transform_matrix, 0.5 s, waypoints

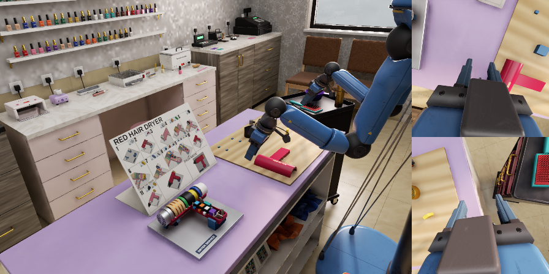R 533 -256 119, 50 -5 -87, -9 -100 0, 68. L 480 421 121, 36 8 -93, 13 -99 -3, 38. Base. Camera -39 1313 730, 57 -68 -46, -78 -63 -4
right matrix: 0.863 -0.092 0.496 0.533 -0.080 -0.996 -0.046 -0.256 0.498 0.000 -0.867 0.119; gripper: 0.068
left matrix: 0.923 0.134 0.361 0.480 0.113 -0.991 0.077 0.421 0.368 -0.030 -0.929 0.121; gripper: 0.038
base: 0.000 0.000 0.000

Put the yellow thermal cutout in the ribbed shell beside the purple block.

right matrix: 0.863 -0.091 0.496 0.533 -0.079 -0.996 -0.045 -0.255 0.498 0.000 -0.867 0.119
left matrix: 0.938 0.202 0.280 0.503 0.204 -0.979 0.020 0.241 0.278 0.038 -0.960 0.122
